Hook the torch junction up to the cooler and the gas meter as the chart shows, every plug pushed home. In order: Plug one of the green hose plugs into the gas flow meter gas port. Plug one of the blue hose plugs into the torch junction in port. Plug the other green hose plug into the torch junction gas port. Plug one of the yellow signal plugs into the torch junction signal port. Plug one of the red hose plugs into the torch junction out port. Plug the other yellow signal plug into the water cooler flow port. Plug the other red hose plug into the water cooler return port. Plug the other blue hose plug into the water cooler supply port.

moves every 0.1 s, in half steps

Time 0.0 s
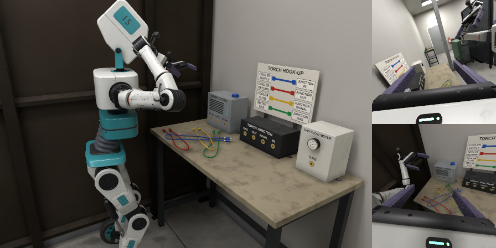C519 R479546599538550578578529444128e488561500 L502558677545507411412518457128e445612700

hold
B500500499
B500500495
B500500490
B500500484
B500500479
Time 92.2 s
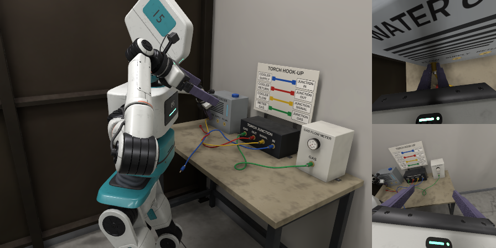C519 R519546470573550547537529412128e475561380 L546646711533585542549522416016e458577647

hold
hold
hold
hold
L499498498
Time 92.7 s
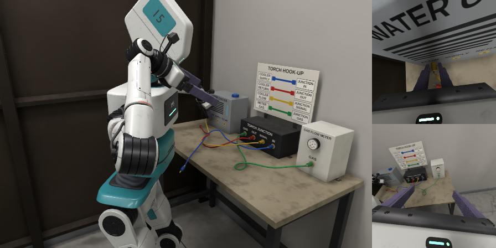C519 R519546470573550547537529412128e475561380 L546646710533585541549522415028e458577647

L494488493
L488476489500496500500
L485468483501484496500
L484466482500472494500
L483472478500466492500e482498495
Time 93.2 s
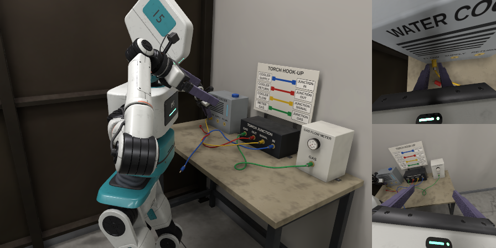C519 R519546470573550547537529412128e475561380 L543640707531584545559521422028e454575646

L485480475502462491500e486504496
L487484475502462491500e493504498
L486488473500462492500e500502500
L486492471500462492500e504506501
L487492468502462491500
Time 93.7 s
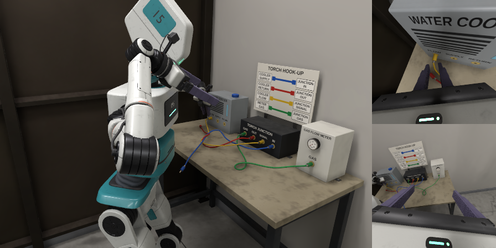C519 R519546470573550547537529412128e475561380 L539635699520581555584515447028e452576645

L487494468502462491500
L485494469500462492500
L485496469500462492500
L485496469500462492500
L486498466500462492500e518506505
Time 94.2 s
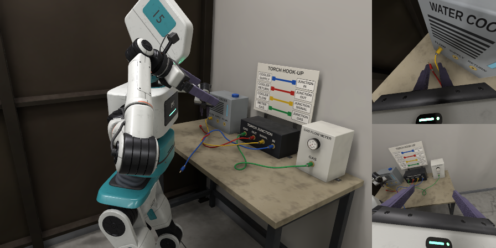C519 R519546470573550547537529412128e475561380 L535634691506579561598508480028e456576646

L484500467500462492500e520510505
L487506475500466492500e522508504
L491512482500472494500
L493514490501480496500
L495510497499488498500
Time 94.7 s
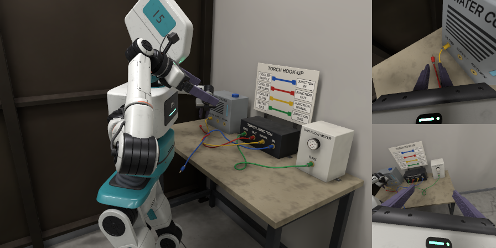C519 R519546470573550547537529412128e475561380 L532636684494579561600500508028e461578647

L496506501
L500504500
hold
hold
hold
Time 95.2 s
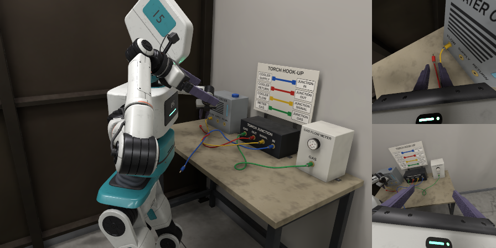C519 R519546470573550547537529412128e475561380 L532637684493579561599500511028e461578647

L498510509501500498500
L496522522500502494500
L491540540497504488500
L488556553497506482500e454520486
L490566555497506482500
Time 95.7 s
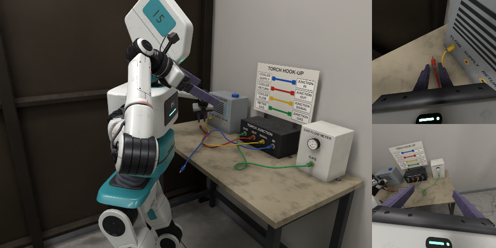C519 R519546470573550547537529412128e475561380 L530647694503580560599491508028e455579646

L495566549497506482500
L499554534
L501538518e499512498
L503522510499502498500
L501510504
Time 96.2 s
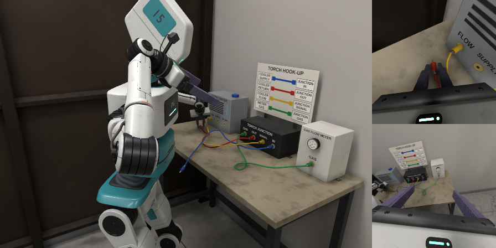C519 R519546470573550547537529412128e475561380 L529658701509581559599485506028e453583645

hold
hold
L500502500500500500472
hold
hold
hold
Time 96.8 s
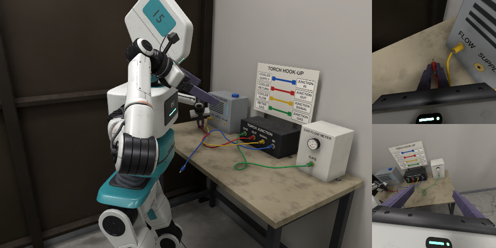C519 R519546470573550547537529412128e475561380 L529658701509581559599484506016e453583645

hold
hold
L502484499500502500500
L502470499500506500500
L503460495501516504500
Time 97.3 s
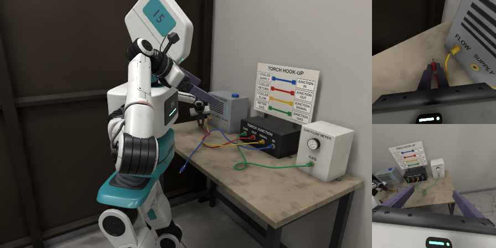C519 R519546470573550547537529412128e475561380 L530655700511581558599484504016e452582644

L507454490502528506500
L514452482500534506500e473490491
L518454474500536506500
L524462466500536506500
L526468459500536506500
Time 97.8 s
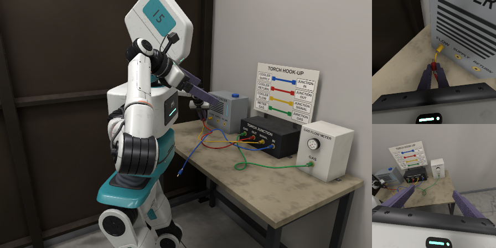C519 R519546470573550547537529412128e475561380 L534642694524581553595491471016e446577642

L527474457500536506500
L529480454500538506500e493490498
L530488452498538507500e500496500
L531492450498536507500e502496501
L533498449500536506500e505494503
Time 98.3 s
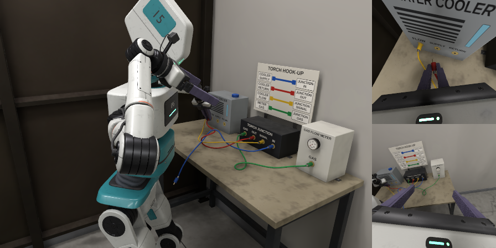C519 R519546470573550547537529412128e475561380 L543638681535584542580496440016e444575642

L534504451500536506500e512496505
L537514456498538507500
L540520464497538505500
L537522477499532504500
L530522489499526504500
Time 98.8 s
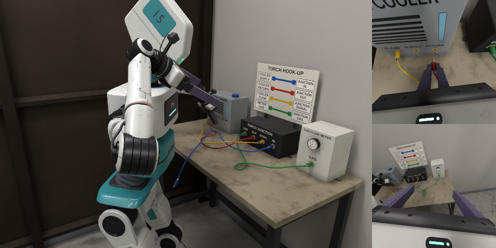C519 R519546470573550547537529412128e475561380 L553642672542586529557500418016e450573644

L522518498499518504500
L513512503501512502500
L507506502500506500500
hold
hold
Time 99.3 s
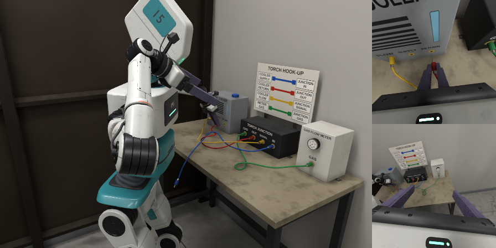C519 R519546470573550547537529412128e475561380 L556645672543587525550500414016e453573646

hold
hold
hold
hold
hold
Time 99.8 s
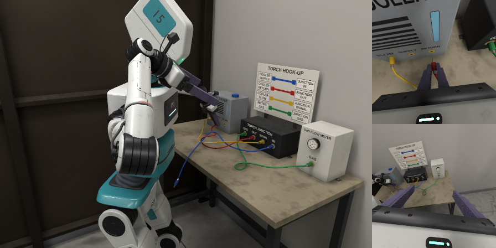C519 R519546470573550547537529412128e475561380 L556645672543587526550500414016e453573646

L515502510501500498500
L530504518503500495500
L532504516e523506506
L522500512e520508505
L515498508502502499500
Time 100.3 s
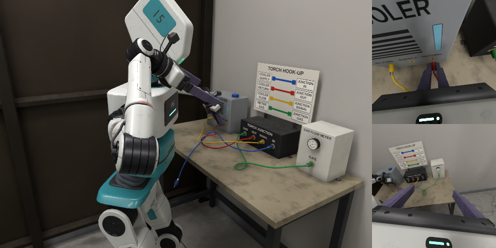C519 R519546470573550547537529412128e475561380 L562645676545585527550500414016e458574647

L510500506
L510500506
L512502505
L510502506
L509502504
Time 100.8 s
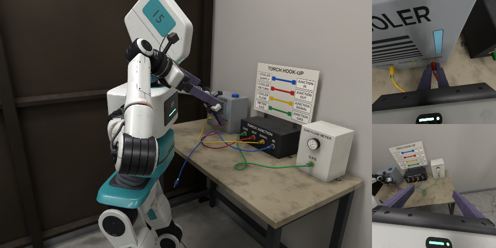C519 R519546469573550547537529412128e475561380 L563645677545585527550501413016e460574647

L504502501
hold
L507502502499500498500
L520502511
L533500520501500498500
L535500521503500495500
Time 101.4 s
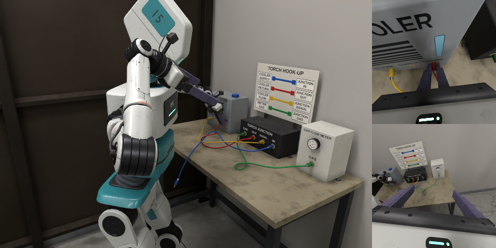C519 R518546469573549547537529412128e475561380 L565646678543586526550500414017e463574648

L530498517
L515498508
L502498501
L499498498
L499498498
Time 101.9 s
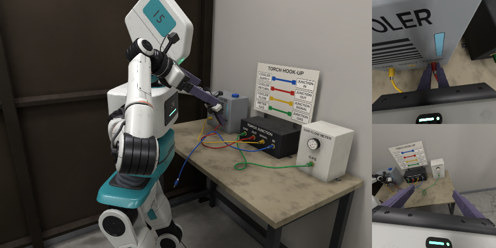C519 R519546470573550547537529412128e475561380 L565646678546585527551500414017e461573648

hold
hold
L499496498501502498512
hold
L499496498500500500500
hold
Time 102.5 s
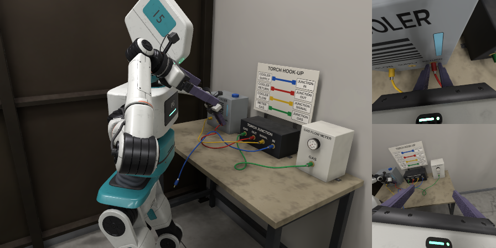C519 R519546470573550547537529412128e475561380 L565645678547584528550501414029e460573648

hold
hold
L496494499
L488482495e484508496
L481468485501494502500
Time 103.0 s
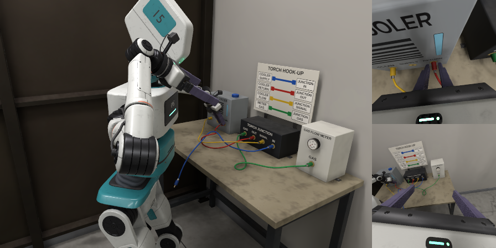C519 R519546470573550547537529412128e475561380 L563643677546584528550501414029e459574647

L477456469499482504500
L477458457496472507500
L485466446496466507500
L489474441496462509500
L491480440494462510500e555498510
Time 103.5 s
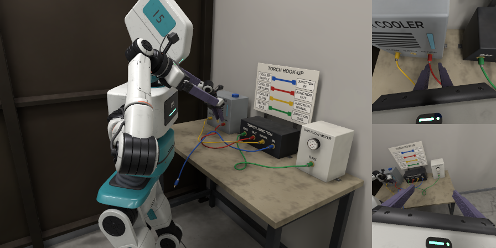C519 R519546470573550547537529412128e475561380 L558633665533587536571502429029e461572648

L495484437494462508500e558502508
L494486435494462508500e564500507
L494490433492464508516e568498504
L496492433492464508500
L496492433491462507500
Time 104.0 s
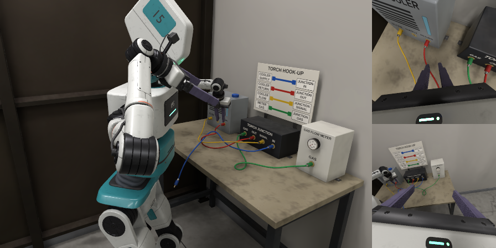C519 R519546470573550547537529412128e475561380 L557630647514591538590504458029e478572649

L496492433491462507500
L496494433491464507500
L495496431491464505500
L495496431491464505500
L495496431489462505500
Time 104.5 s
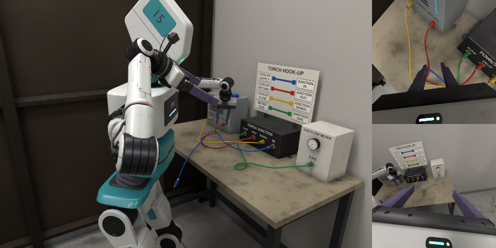C519 R519546470573550547537529412128e475561380 L556628629497594533599506490045e495571647

L497498430488462503500
L496500428490464501500
L496500428490464501500
L496502428490462501500
L497502430490462501500
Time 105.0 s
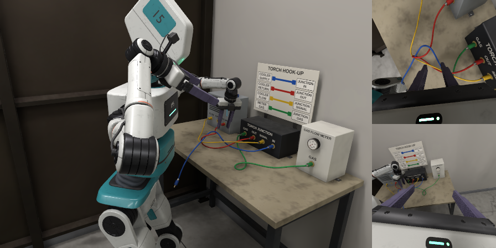C519 R519546470573550547537529412128e475561380 L555628609486597521597508525045e507570643

L496502428489464499500e527494484
L496502428489464499500e523492487
L498504428489464499500e522496490
L499506430489462497500e520498488
L497506430489462497500
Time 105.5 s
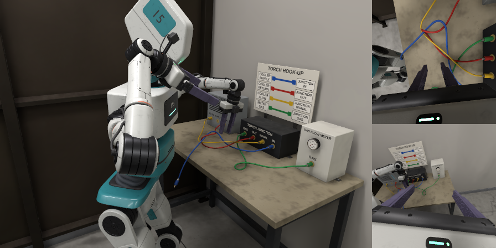C519 R519546470573550547537529412128e475561380 L555629590483598506583511555045e514569640

L496506428489464497500
L498508428490464494500
L497510430490464494500
L497508430490462494500
L497510430492462494500
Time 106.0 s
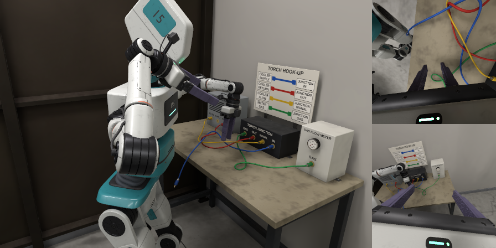C519 R519546470573550547537529412128e475561380 L554631571488599493559513579045e519569637

L497512430492464494500
L496512433492464492500
L496514433492464492500
L494516433493464491500e524498481
L492518436493462491500
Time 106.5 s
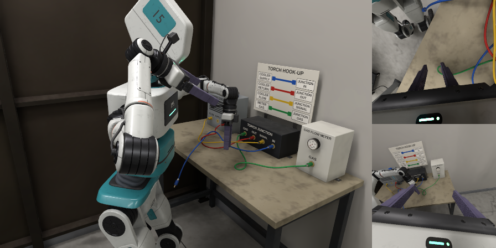C519 R519546470573550547537529412128e475561380 L553635552499599484530515594045e526570632

L492516442493466491500
L491514455496472493500
L493510469497482497500
L498506484498490499500
L498502494
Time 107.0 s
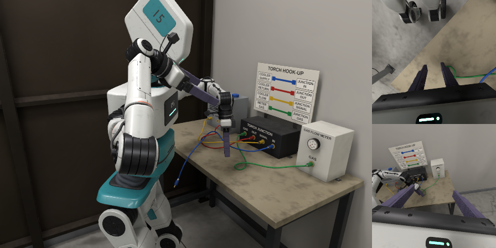C519 R519546469573550547537529412128e475561380 L551638541508598482509517598045e531571627

hold
L500500500
hold
hold
B497500502
B486500509
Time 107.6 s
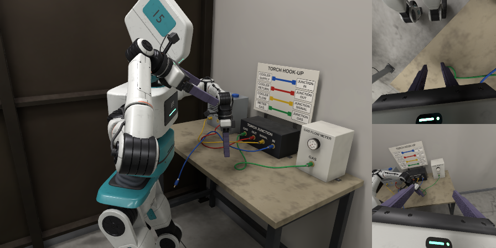C519 R518546470573550547537529412128e474561380 L550638542508598482509517598045e531571627

B472500518
B458499526
B447499531
B442498535
B441498536
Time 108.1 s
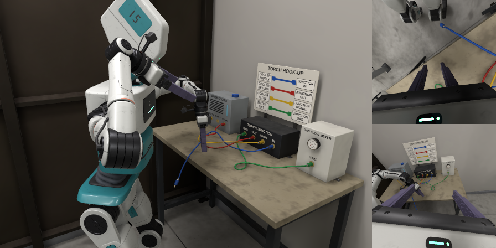C519 R497546482567550555547529417128e465561387 L521638556510598483498517598045e497571638

R500500500 L500500500 B445498534
B453499529
B465499522
B479500513
L504502499
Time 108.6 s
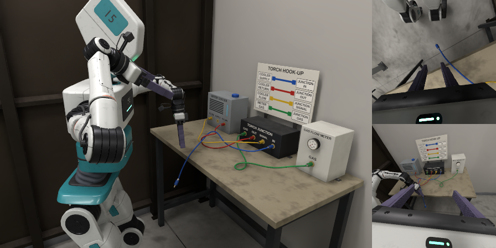C519 R479546489563549560554529421128e455560393 L497638566512598484490518598045e462571646

hold
hold
hold
hold
hold
hold
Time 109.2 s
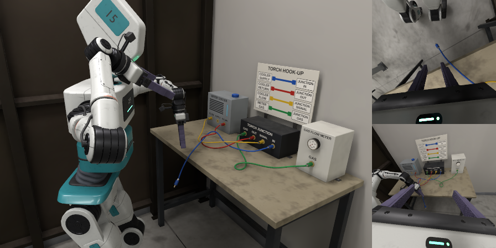C519 R481546489562550560554529421128e455561393 L499638565511598484490517598045e462571646

L496512501498498499500
L490528501497494497500
L480552504495488495500
L474570503492484492500
L468580505489482491500
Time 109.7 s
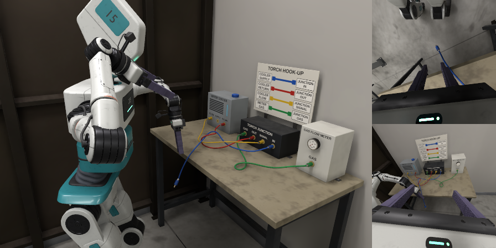C519 R481546489562550560554529421128e455561393 L495649566516597481483522596045e457576649

L466582505489480491500
L470584504489480491500
L474584503489480491500
L482576501492486492500
L489564497494490493500e495526497
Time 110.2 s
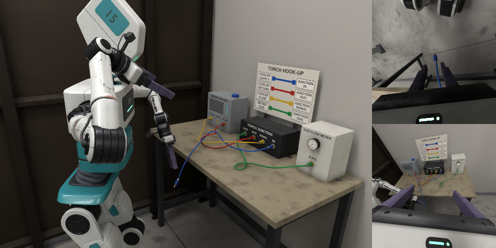C519 R480546489562550560554529421128e455561393 L487671567528593476469533589045e448586652

L498546494e508520492
L503530495e509514493
L504516499e507506496
L502506499
hold
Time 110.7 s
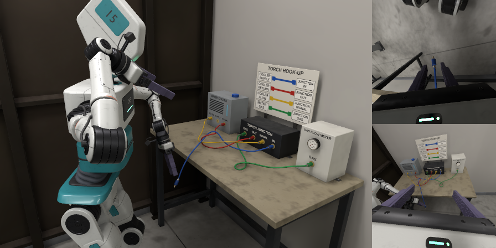C519 R481546489562550560554529421128e455561393 L487679566530592475468534588045e449589650

hold
L503510497500500500482
L507520494
L512534490498502501500
L516544489
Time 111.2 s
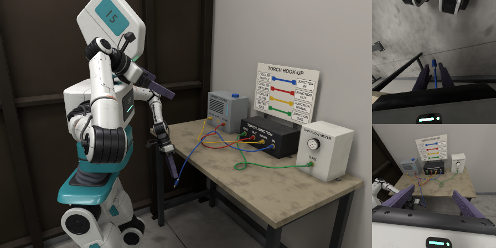C519 R481546489562550560554529421128e455561393 L489683564530592475468535588026e451591649

L514540490
L510528493501500502500
L505516496
L501506498
hold
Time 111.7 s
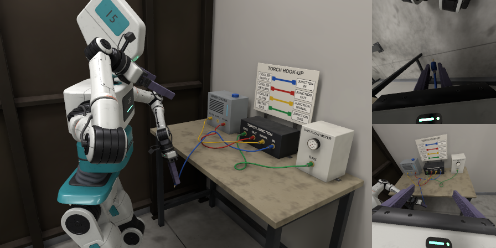C519 R481546489562550560554529421128e455560393 L491690563528592474468534588027e454595646

L500500500
L500500500500500500474
hold
hold
hold
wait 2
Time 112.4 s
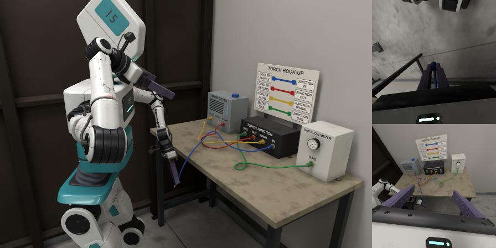C519 R481546489562550560554529421128e455561393 L491690563528592474468534588017e454595646

L501480502504506499500
L499456504508514500500
L501436510513524501500
L500428515515530502500e509450510
L498428521518534503500
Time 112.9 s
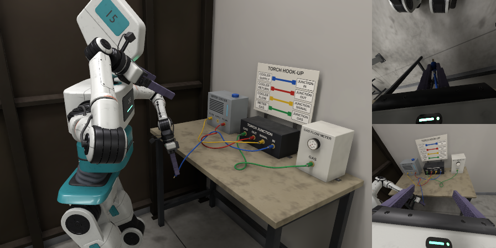C519 R481546489562550560554529421128e455561393 L491675565524595478486525596017e455587648

L499434527519534503500
L502438535519534501500
L503442539517534501500
L504446543517532501500
L505448546519532501500
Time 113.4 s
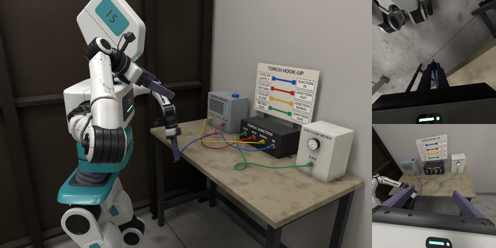C519 R481546489562550560554529421128e455561393 L491659575517598488517509598017e452577651

L506450552519534501500
L508454556519534503500
L509458560519534503500
L509462562519534501500
L510464564519532501500
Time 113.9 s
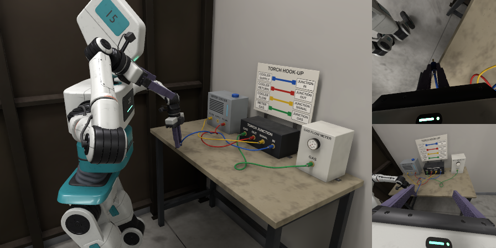C519 R481546489562550560554529421128e455561393 L493647591513599500547494588017e445572654

L512466563519532501500
L514470565519534501500
L515472567519534501500
L517474568519532501500
L517476568519532501500
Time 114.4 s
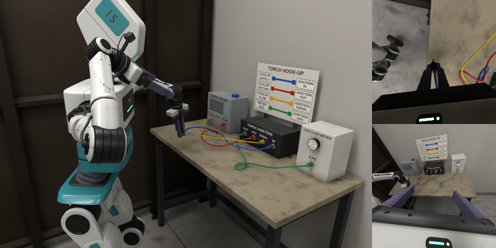C519 R481546489562550560554529421128e455561393 L497639609514598513572481567017e438570656

L520478569519534501500
L520480569517534501500
L522482569517534501500
L522484569519534501500
L523486568519532501500
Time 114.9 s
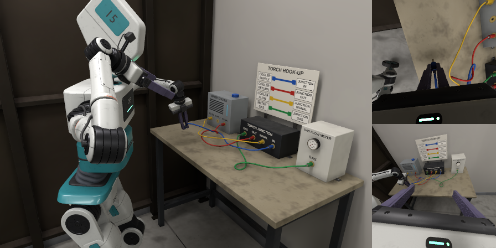C519 R481546489562550560554529421128e455561393 L502634628518596524589474537017e431570658

L525488568519532501500
L527490567518534499500
L527492567518534499500
L529492567517534501500
L531494566517534501500
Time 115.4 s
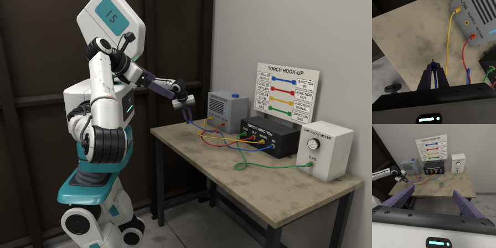C519 R481546489562550560554529421128e455561393 L509632647525591532596472503017e425571658

L533496564519534501500
L533498564518534499500
L536502562518534499500
L538504562517532501500
L540506559517532501500
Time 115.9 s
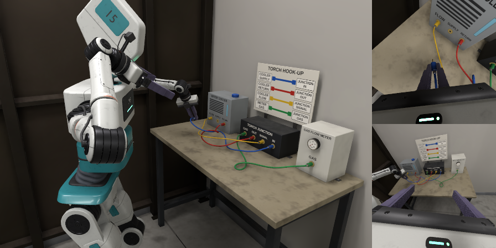C519 R481546489562550560554529421128e455561393 L519632664535586537592476469017e423571658

L541508557518534499500
L543510556518534499500
L544514554519534501500
L547518549517534501500
L548522547517534501500
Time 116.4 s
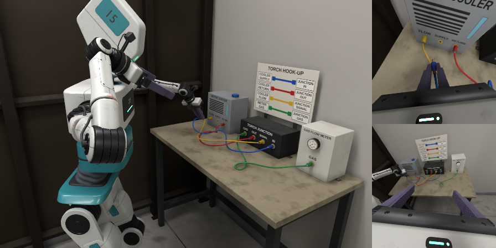C519 R481546489562550560554529421128e455561393 L531636679546580538577485438017e425571658

L549524542516534499500
L550528538518534499500
Re498500501 L549532532517532501500e534500495
L545532527515530502500e538500495
L536524519512522499500e530502496
